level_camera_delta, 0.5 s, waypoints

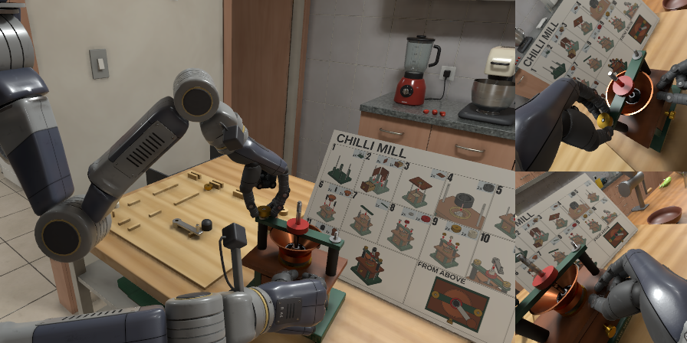R 85 404 492, 15 41 90, 99 -1 -16, 0, tips 19 34 124, 17 55 124, 6 44 73, -10 40 64, -21 40 58. L 23 329 587, 0 100 0, -93 0 -36, 17, tips 16 -30 124, 24 -63 126, 6 -61 125, -10 -40 66, -21 -39 60. Base. Camera 1392, 1 40 92, 100 -3 0

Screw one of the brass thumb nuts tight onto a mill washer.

R499510502498499501503t497499500i498505502m500500500r500500500l500500500 L500500501500550499483t502466486i497519493m499514493r500500495l500500495 B500500500
